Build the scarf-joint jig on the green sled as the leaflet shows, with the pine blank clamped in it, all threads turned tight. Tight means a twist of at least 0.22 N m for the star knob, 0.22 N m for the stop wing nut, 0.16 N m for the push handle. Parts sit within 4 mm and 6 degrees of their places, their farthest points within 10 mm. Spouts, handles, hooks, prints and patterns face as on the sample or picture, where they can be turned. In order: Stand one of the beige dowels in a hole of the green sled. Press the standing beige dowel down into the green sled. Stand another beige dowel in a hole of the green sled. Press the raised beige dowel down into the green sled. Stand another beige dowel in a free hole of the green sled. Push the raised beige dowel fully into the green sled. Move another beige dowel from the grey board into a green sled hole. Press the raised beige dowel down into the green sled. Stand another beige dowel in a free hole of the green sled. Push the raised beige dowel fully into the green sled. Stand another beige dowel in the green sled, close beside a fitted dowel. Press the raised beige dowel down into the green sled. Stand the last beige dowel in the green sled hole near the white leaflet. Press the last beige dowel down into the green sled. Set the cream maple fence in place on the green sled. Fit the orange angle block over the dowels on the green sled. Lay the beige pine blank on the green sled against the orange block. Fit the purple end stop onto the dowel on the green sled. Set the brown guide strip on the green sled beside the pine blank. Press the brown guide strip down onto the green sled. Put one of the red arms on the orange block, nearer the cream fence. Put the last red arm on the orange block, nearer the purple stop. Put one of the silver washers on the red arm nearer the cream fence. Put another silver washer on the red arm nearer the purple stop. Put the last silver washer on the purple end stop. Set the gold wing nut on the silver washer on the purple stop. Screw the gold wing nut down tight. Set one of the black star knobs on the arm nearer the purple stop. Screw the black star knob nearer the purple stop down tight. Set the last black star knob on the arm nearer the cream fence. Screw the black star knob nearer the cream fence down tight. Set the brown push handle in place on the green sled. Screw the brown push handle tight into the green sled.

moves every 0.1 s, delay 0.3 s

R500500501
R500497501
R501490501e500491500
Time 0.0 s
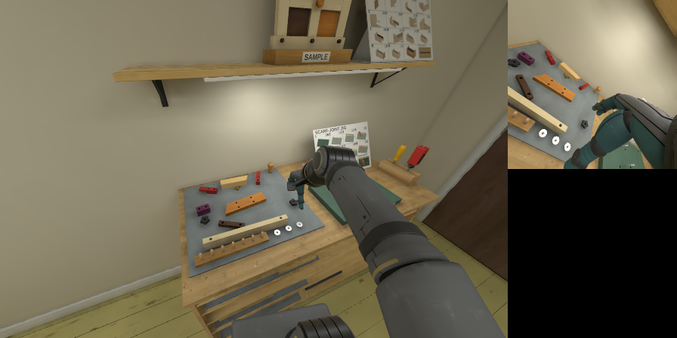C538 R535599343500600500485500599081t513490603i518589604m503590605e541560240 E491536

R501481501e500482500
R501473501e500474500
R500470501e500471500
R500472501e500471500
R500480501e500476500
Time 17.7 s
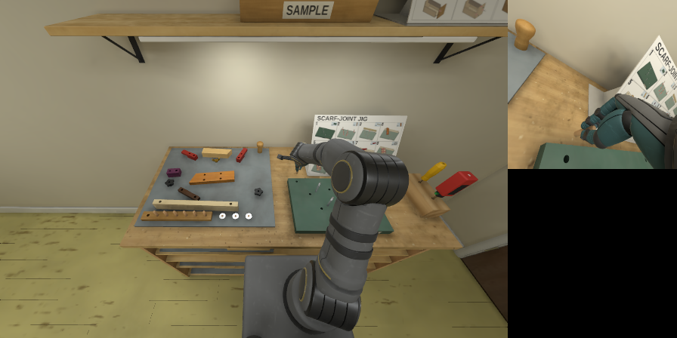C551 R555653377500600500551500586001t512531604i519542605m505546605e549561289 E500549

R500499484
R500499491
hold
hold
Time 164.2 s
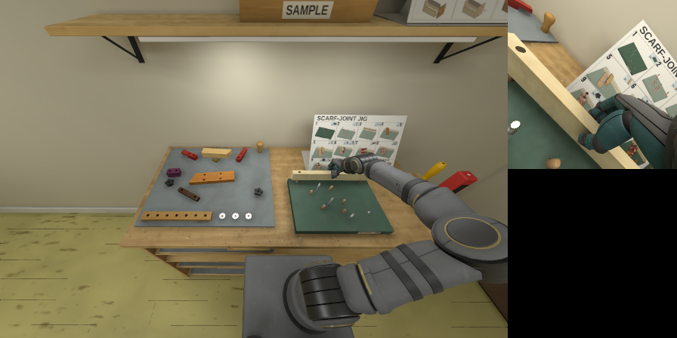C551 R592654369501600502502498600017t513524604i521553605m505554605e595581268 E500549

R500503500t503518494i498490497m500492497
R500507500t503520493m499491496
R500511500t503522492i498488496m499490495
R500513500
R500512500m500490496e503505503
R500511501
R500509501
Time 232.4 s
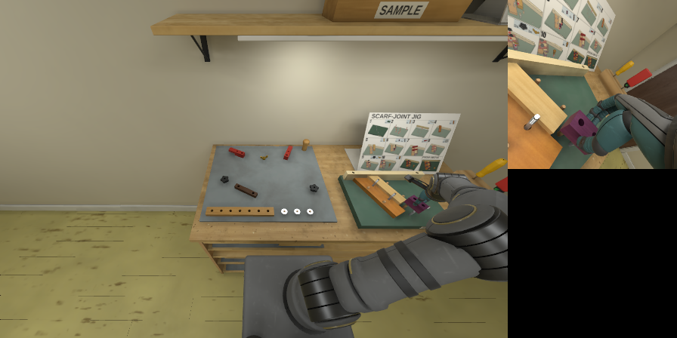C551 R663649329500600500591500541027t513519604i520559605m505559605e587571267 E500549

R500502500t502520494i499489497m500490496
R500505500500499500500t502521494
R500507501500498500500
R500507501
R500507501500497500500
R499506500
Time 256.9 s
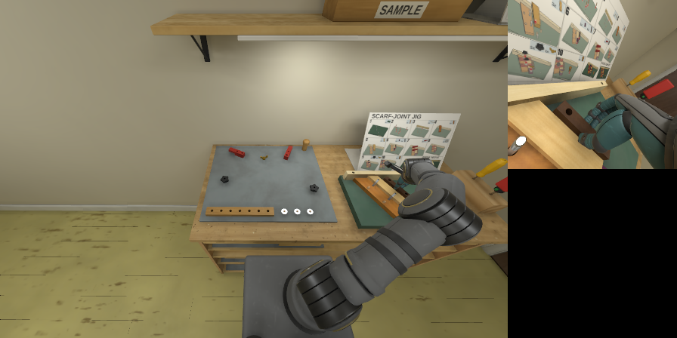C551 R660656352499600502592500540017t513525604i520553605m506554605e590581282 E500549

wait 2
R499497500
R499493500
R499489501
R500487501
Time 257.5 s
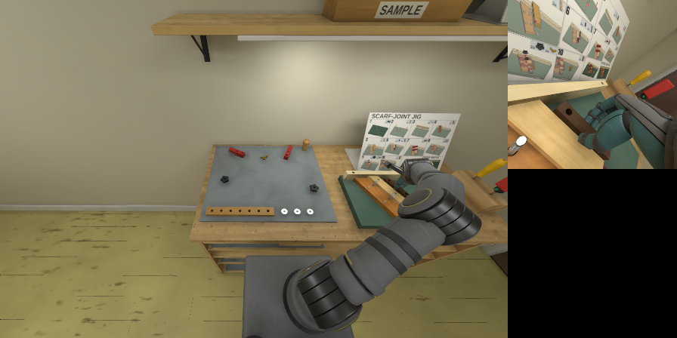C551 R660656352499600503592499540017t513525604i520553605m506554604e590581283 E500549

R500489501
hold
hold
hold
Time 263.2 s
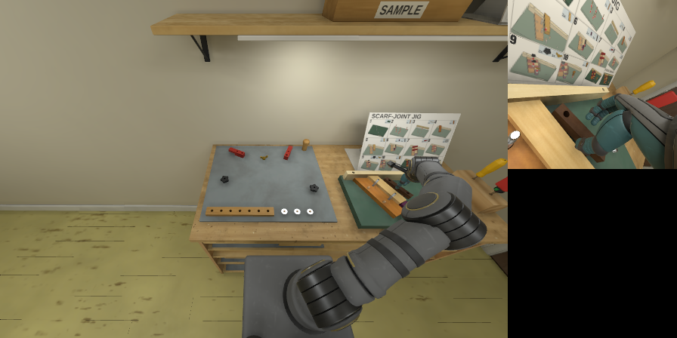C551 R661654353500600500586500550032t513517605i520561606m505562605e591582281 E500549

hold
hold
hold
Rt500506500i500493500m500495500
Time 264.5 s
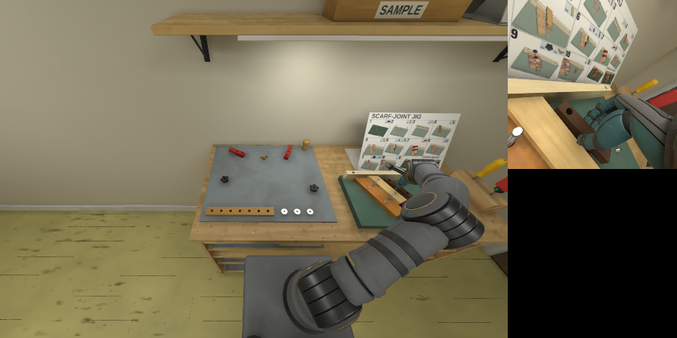C551 R661656353500600500586500550019t513522605i521553606m506553606e592583281 E500549

hold
hold
R499499499502503500500t501516495
R498499498503505500500
R498499498503505499500
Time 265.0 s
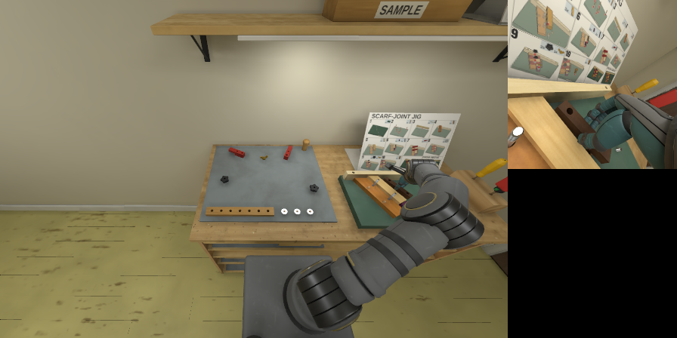C551 R661656353500600500586500550016t513524605i520553606m505552605e592583281 E500549

hold
R499500500
R500501501
hold
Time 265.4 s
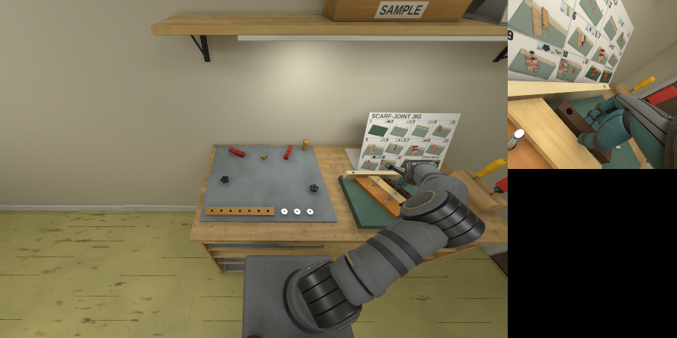C551 R661656352500600503588498547016t513524605i520553606m505553605e591582281 E500549

R499502501
R500503500
hold
R500503500
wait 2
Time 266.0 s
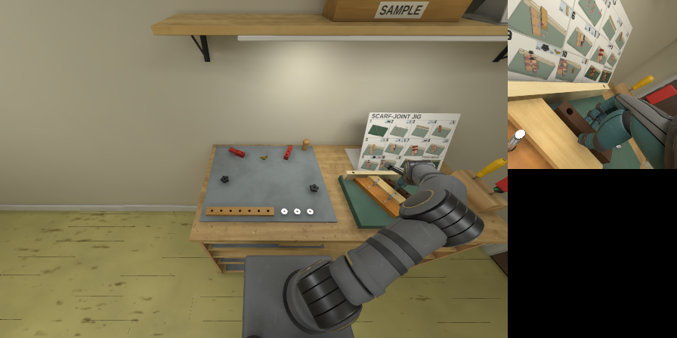C551 R661656353501600503589498546016t513524605i520553606m505552605e590581282 E500549

hold
hold
R499503500499501499500
R499502500
R499503500498502498500
R500503500498501499500
R500504500498501499500
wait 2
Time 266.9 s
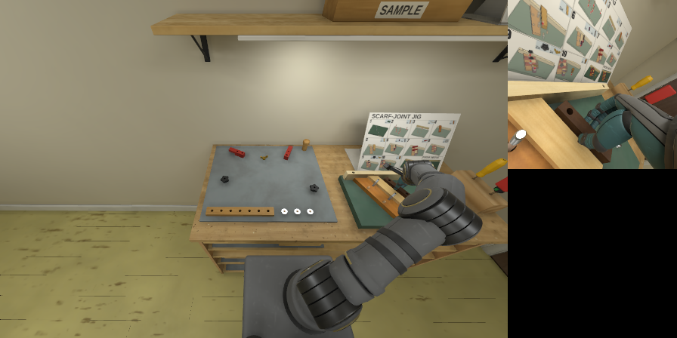C551 R661656353502600502589497545016t513524605i520553606m505553605e590581283 E500549

hold
hold
R499505500500501501500
R499505501501501501500
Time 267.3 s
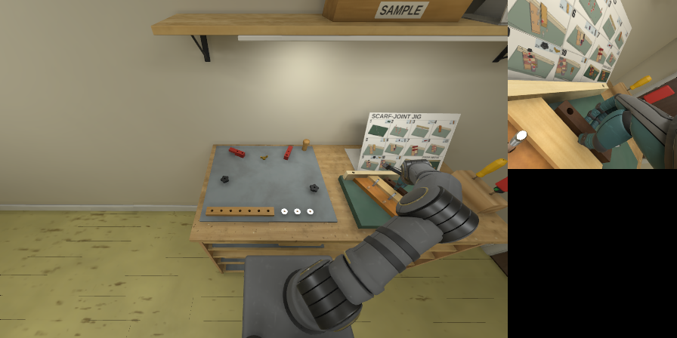C551 R661657353504600501589496545016t513524605i520553606m505553605e589581283 E500549

R499506501
R499506502501501501500
R498506503
R498506504t501516495i498489496m500495498
hold
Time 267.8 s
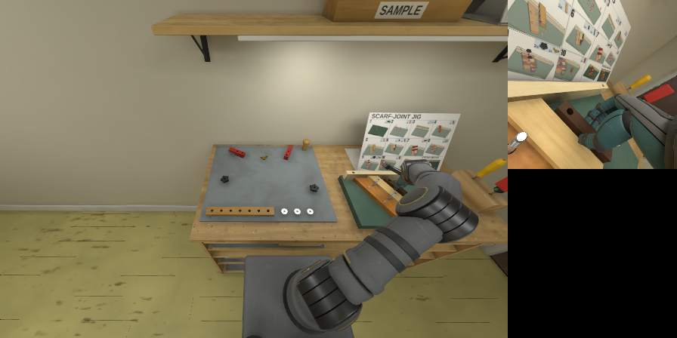C551 R661657353503600502590496544016t512524605i520552606m505553605e589581284 E500549

hold
hold
R499503501
R500501500
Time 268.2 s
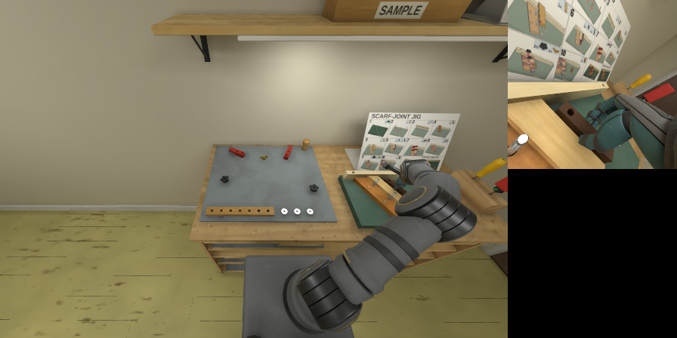C551 R661657354503600502590497543016t511524605i520552606m505553605e589581284 E500549

Rt504516496i499490497m500495499
hold
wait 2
R499499501
R500497501
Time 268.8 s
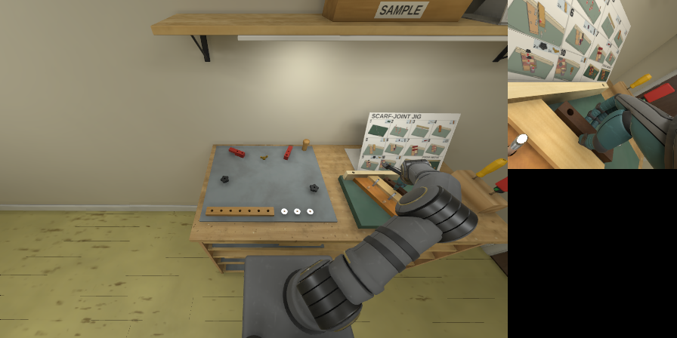C551 R661657353502600502590497543016t512524605i520552606m505553605e589581284 E500549

R501494501
R503491502
R507490504
R509492504
R508494504
R505496502
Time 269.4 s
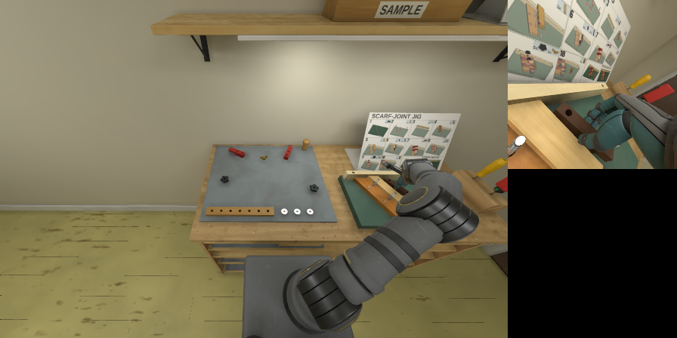C551 R661656353502600502590497543016t512524605i521552606m505553606e589581283 E500549

hold
hold
hold
hold
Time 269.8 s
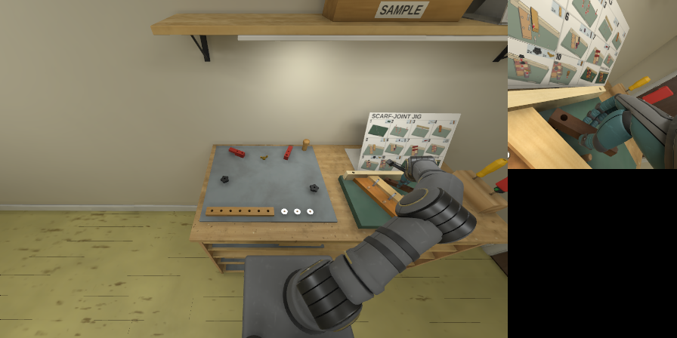C551 R663654354502600502590497543016t511523605i521551606m505553606e590583284 E500549

Rt505517495i498492497m500493497
hold
hold
hold
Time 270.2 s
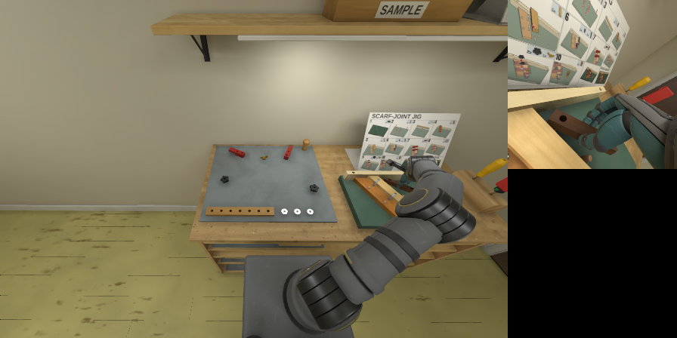C551 R663654354502600502590497543016t511523605i521551606m505553606e590583284 E500549

R499499499
R498499498
R496500497
R495500497
R495501498
R496501499
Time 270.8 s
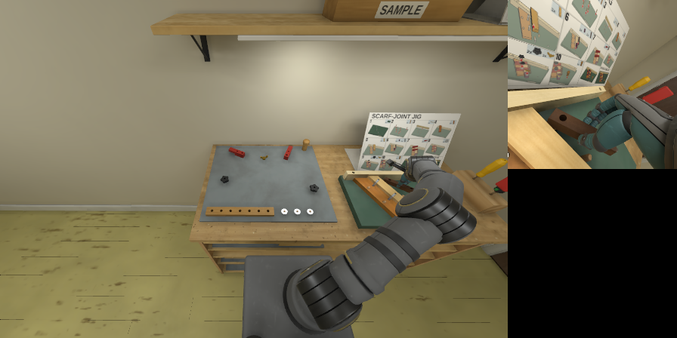C551 R663654354502600502590497543017t512523605i520551606m506553606e590583284 E500549

R497502499
hold
hold
Rt500517495
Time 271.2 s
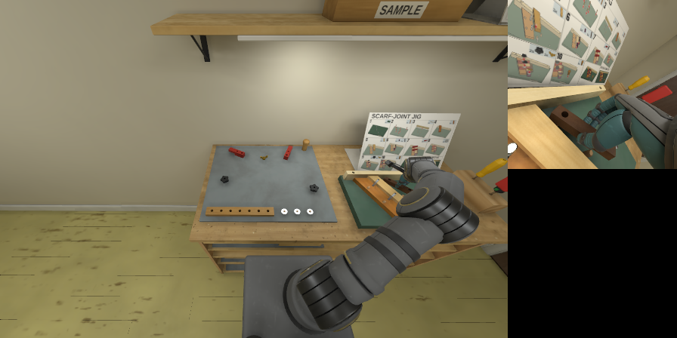C551 R662654353502600502590497543016t514523605i520552606m506553605e589581283 E500549

hold
hold
R499501500
R498502500
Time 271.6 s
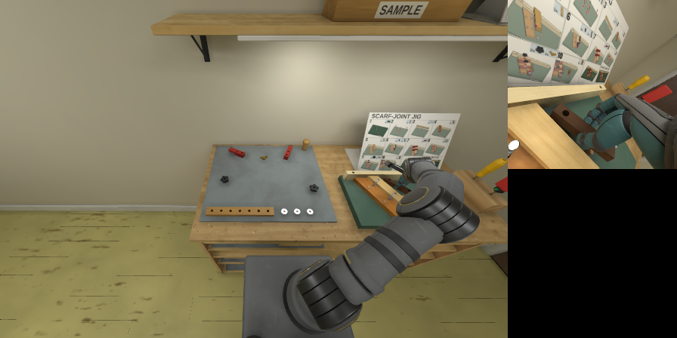C551 R661654353502600502590497543016t515524605i520552606m506552605e589581283 E500549

R497503500
R496503500
R497503500t499516495
R498503500
hold
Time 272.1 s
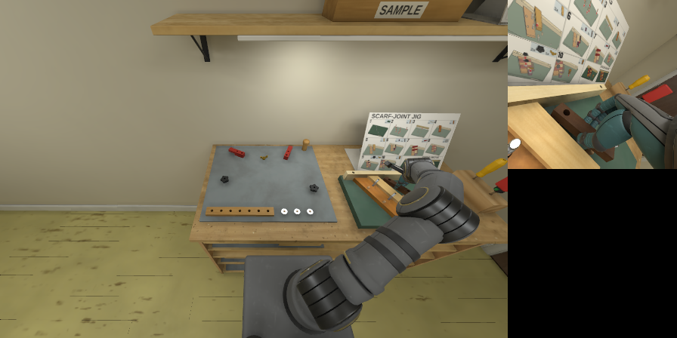C551 R661655353502600502590497543016t514524605i520552606m506552605e589581283 E500549

R499502500
hold
hold
R499501501
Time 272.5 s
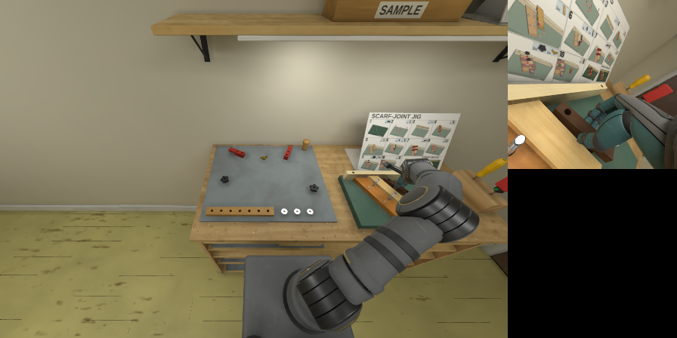C551 R661656353502600502590497543016t514524605i520552606m505552605e589581283 E500549

R498502501
R498502502
R498503503
R498502503
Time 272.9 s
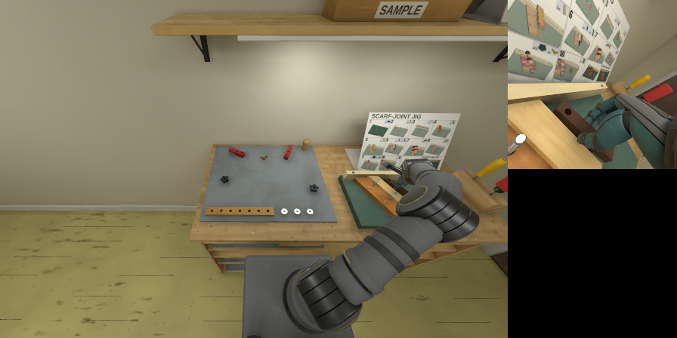C551 R661656353502600502590497543016t514524605i520552606m505552605e589581283 E500549

hold
hold
hold
hold
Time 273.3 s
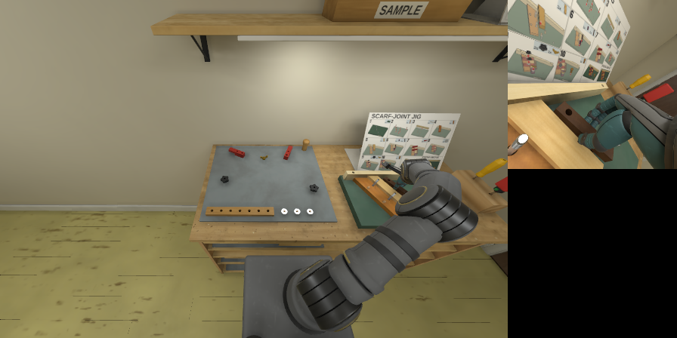C551 R660656353502600502590497543016t512524605i520552606m506553605e589581284 E500549

R499502502500501500500
R498502503500502500500
R498502504500503500500
R498501504500503500500
R498501504
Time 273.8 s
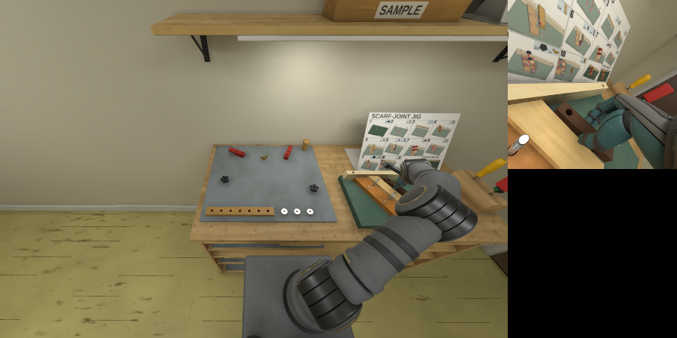C551 R660656353502600502590497542016t512524605i520552606m506553605e589581284 E500549

hold
hold
hold
R498501503500501500500
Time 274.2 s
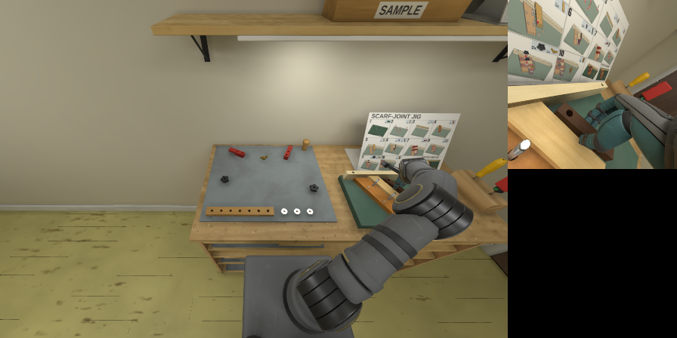C551 R660657354503600502592497540016t511524605i520552606m506553606e588581285 E500549

R497502504
Rt504516495i499491497m499493497
R497503504500501500500
R498504503
R498504503
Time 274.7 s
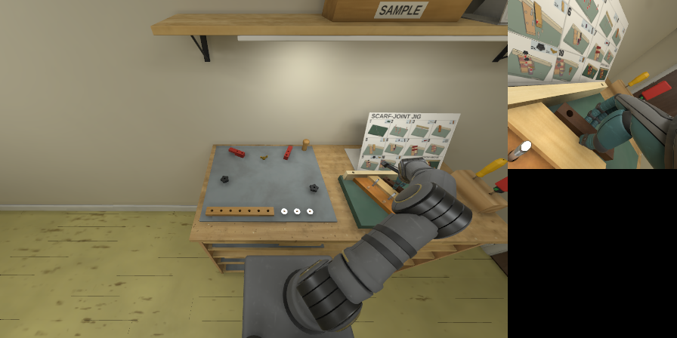C551 R660657354503600502592497539016t510524605i520552606m506553606e588581286 E500549

R498504503t506516495
hold
hold
R499504501500498500500
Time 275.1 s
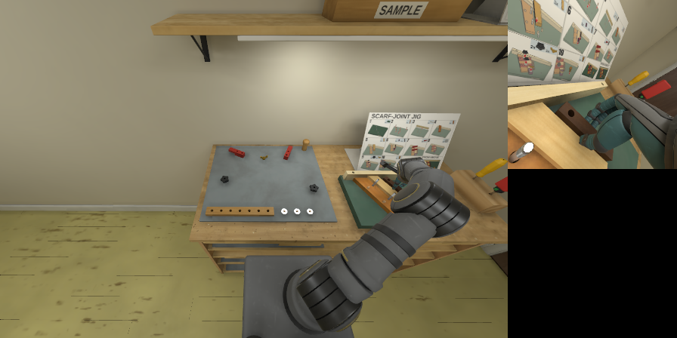C551 R660657354503600502593497538016t510524604i520552606m505553605e588581286 E500549

R500504500500497500500
R501504499500496500500
R501504498
hold
R501503499500499500500
hold
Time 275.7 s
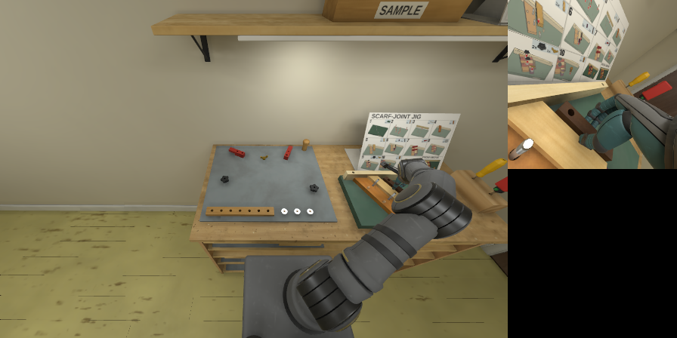C551 R660657354503600503592496540016t512524604i520552606m505553605e588581285 E500549

hold
hold
R500502500t503512497i499493498m500495498
R500500500t501504499i500497499m500498499
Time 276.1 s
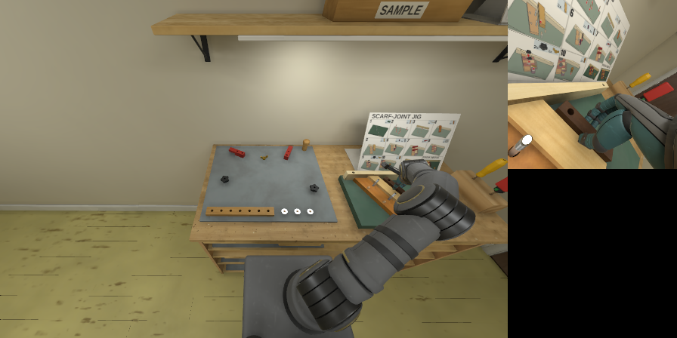C551 R660657353503600503591496542016t513524604i521553606m505553605e589581284 E500549

Rt500499500i500501500m500501500
Rt500498500i500501500m500501500
Rt500498500i499502500m500502500
R500499500t500497500i499502500m500502500
R500498500t500494500i499507500m500506500
R500496500t500492500i500507499m500506500
R500491500499500501500t500494500
R501486500498500502500t500498500
R503485501496500507500t500501500
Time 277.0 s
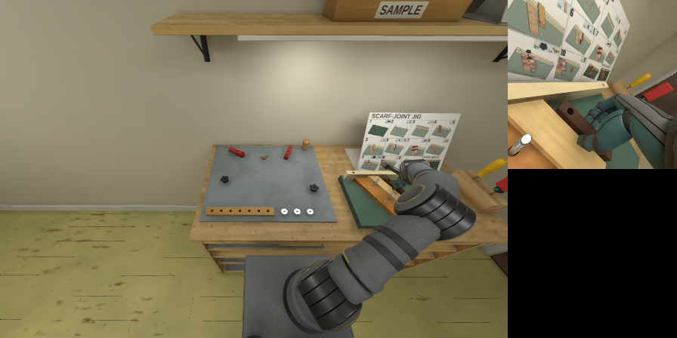C551 R660657353503600503591497542024t513521604i520557606m505557606e588581284 E500549

R504489501493500512500
R505494502493500513500i500499500
R504498502494500512500
hold
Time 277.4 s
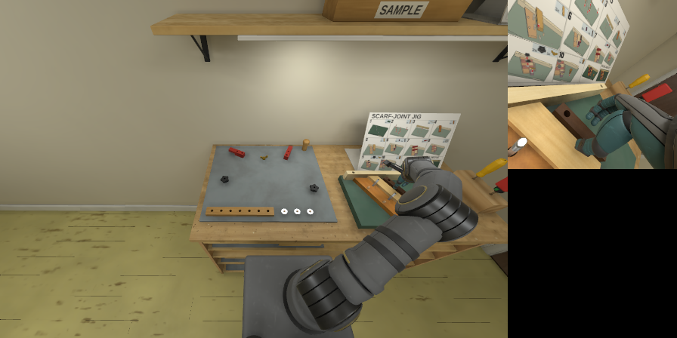C551 R660654353501600501591499542034t513516604i520562605m505561606e589581284 E500549

hold
hold
R500500500
hold
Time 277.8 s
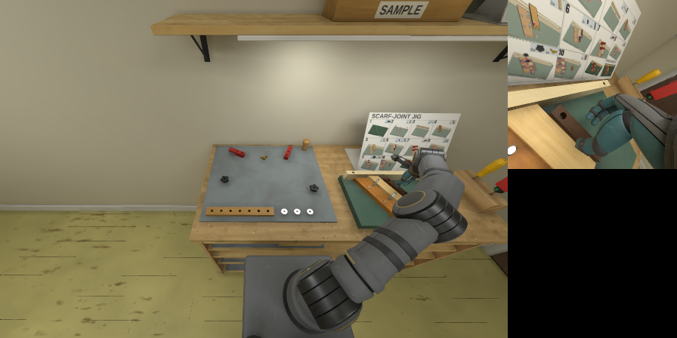C551 R661652353488599494590514541032t513517604i520561605m505561606e592588286 E500549

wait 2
Rt500503500i500498500m500497500
Rt500505500i500495500m500494500
hold
Rt500504500i500495500m500494500
Rt500504500i500495500m500494500
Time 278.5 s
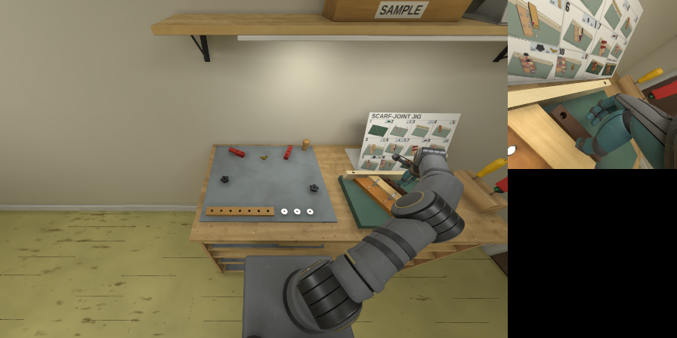C551 R661653353487599494590515541030t513518604i520560605m505560606e593589286 E500549

Rt500504500m500494500
Rt500504500i500495500m500494499
Rt500504500i500495500m500494499
Rt500504500i499495500m500495500
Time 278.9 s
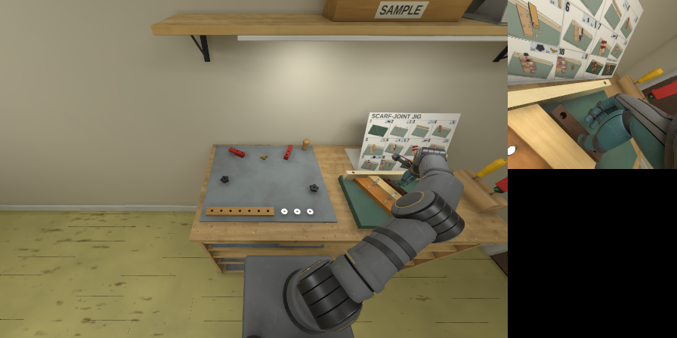C551 R661653353487599494590515541018t513523604i520554605m505553606e593589286 E500549

Rt500505500i499495500m500495500
Rt500505500i500495500m500495500
Rt500505500i500495500
Rt500505500i500495500
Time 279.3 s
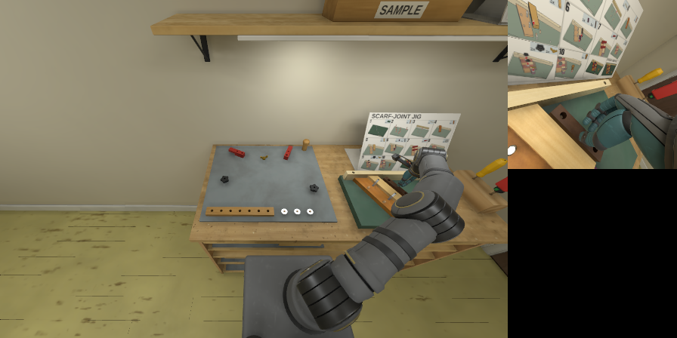C551 R661653353487599494590515541007t513528605i520549605m505546605e593589286 E500549

Rt500505500
Rt500502499i500498499
R499502500t500506498i499496499m500497499
R499503500t501511496i498494498m500495498
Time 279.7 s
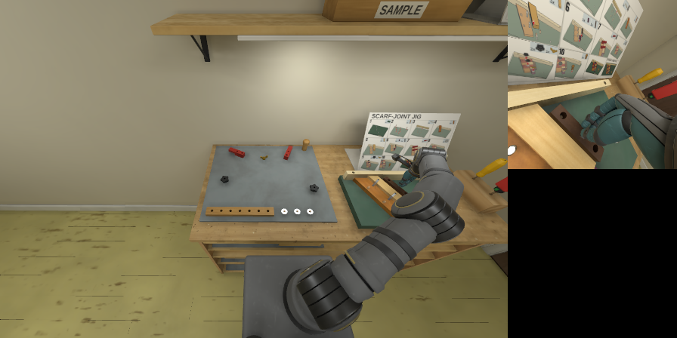C551 R661653353487599494590515541000t513533605i520544606m505542605e593589286 E500549

R500505500t500504499i499497499m500498499
R500505500
R500506500
R499507500
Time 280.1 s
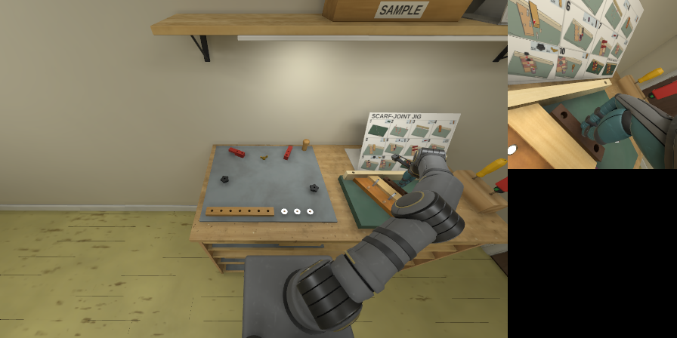C551 R661653353487599494590515541000t513536604i520542605m505541605e593589286 E500549

R499510500
R499514500
R499518500i501500500e505508498
R499520500e505508499
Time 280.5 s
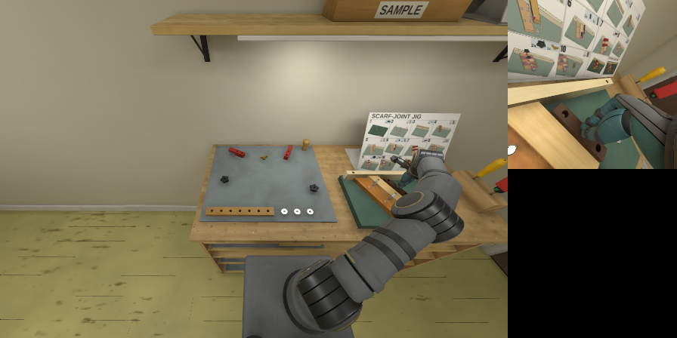C551 R661655353487599494590515541000t513534605i519540605m505541605e593589286 E500549

R500520500
R499521500
R499520500t501508497i499500500m500497499
R498516500499499501500t501513495i499498499m500495498
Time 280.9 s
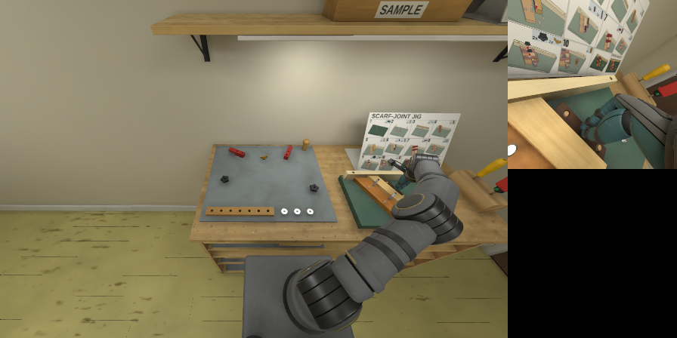C551 R662659353487599494590514541000t512534605i520539604m505541605e594591286 E500549

Rt502515495i498497499m500495498
hold
R499514500499500501500t502513495m499497498
Rt502510497i500499499m499499499
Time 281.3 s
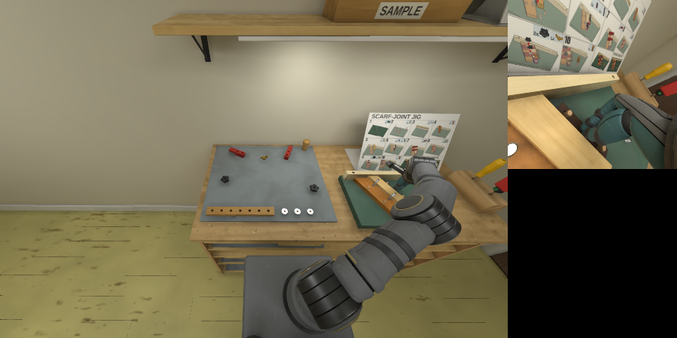C551 R662662354487599495590514541000t512534604i519539604m506539604e595592287 E500549

hold
Rt502512496i500498499m499497499
R499512500t502512496
R499508500
R500504500m500497498
R500500501
R500497501t502511496
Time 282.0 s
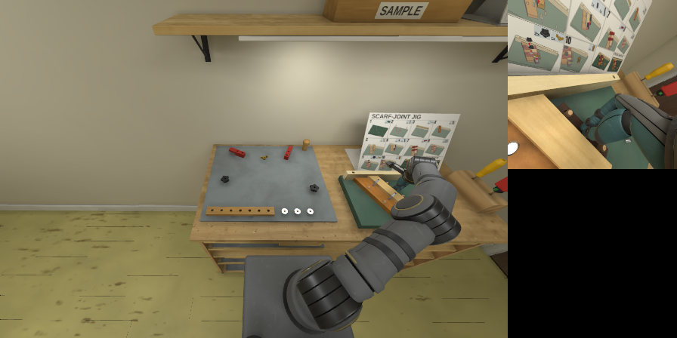C551 R662662354487599494590514542000t512535604i519538604m505540604e595593287 E500549

R500493501
R500490501
R500487500
R500489500
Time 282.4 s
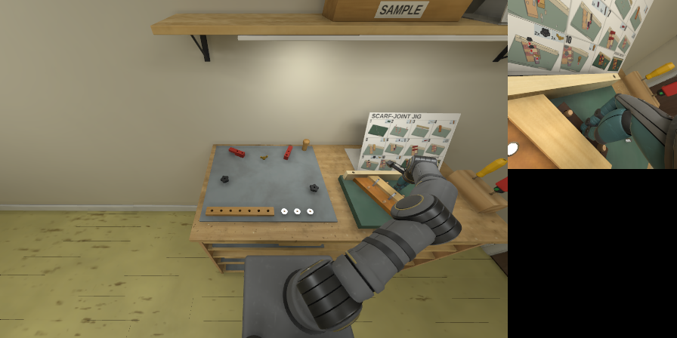C551 R661661353486599494590515542000t512535604i519539604m505540604e594592286 E500549

hold
Rt502511496
hold
hold
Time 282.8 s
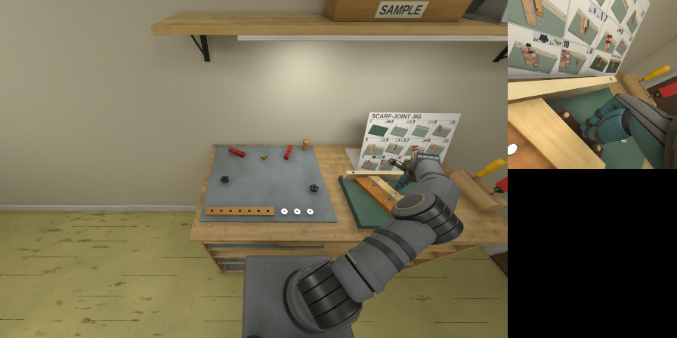C551 R661658353486599494590515542000t512535604i519539604m505540604e594591286 E500549

Rt501505498i500501500m500499500
Rt500503499i501502501m500501501
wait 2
R499492501
R496483503t500498500i501504501m500505500
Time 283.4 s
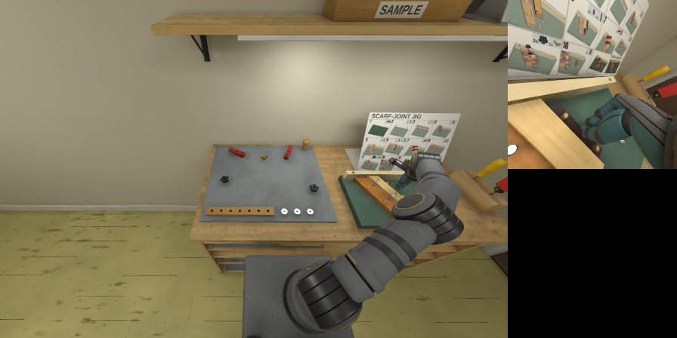C551 R661658353486599494590515542000t512534604i520540605m505541605e594591286 E500549

R484472509500499500500t500487501i502513502m500515501
R471467517500498500500t500479500i502523501m500522500
R457472525500495500500t500480500i500521500m500520500
R448481530500492500500i499515498m500512499
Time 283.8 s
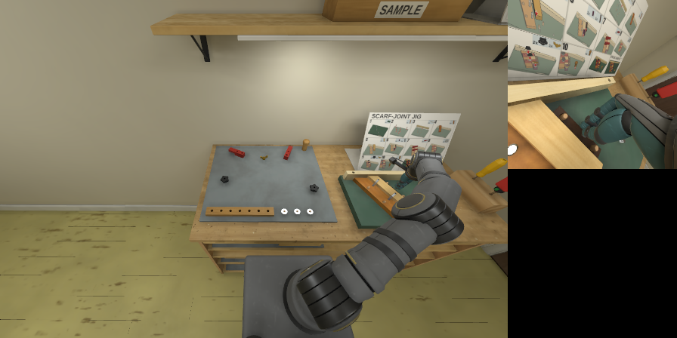C551 R661656353486599494590515542000t512535604i521542605m505542605e593590286 E500549

R444491533500489500500t500495500i498507498
R441496534500488500500m500501500e484486507
R441499535500487500500
R441500535500487500500
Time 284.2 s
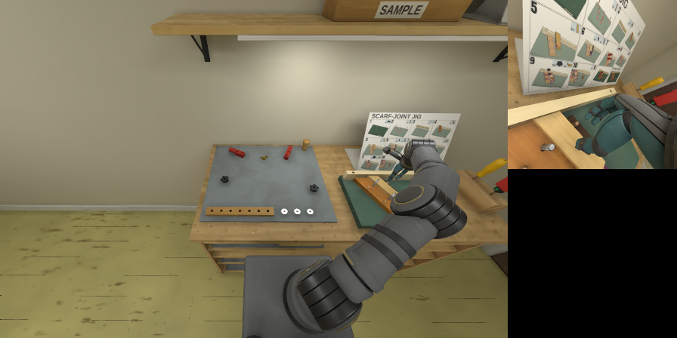C551 R650647360487599493588515545036t512515605i521562606m505564606e589583286 E500549

R441500535500487500500
R441500534500487501500
R445500532500489501500
R451499529500491501500
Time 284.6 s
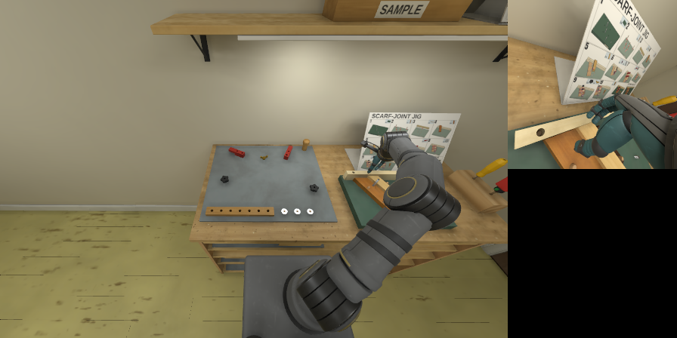C551 R632646371488599492581514557039t512514605i520565605m505565605e583579289 E500549

R462499522
R473500516500497500500
R485500508
R493500504
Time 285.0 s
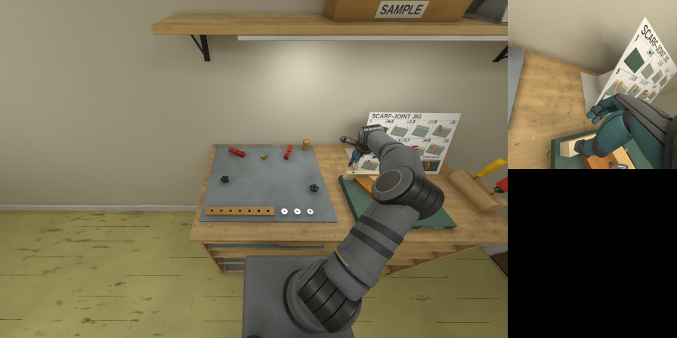C551 R615646381489599490573515567039t512514605i520565605m505565605e578578293 E500549

hold
hold
hold
hold
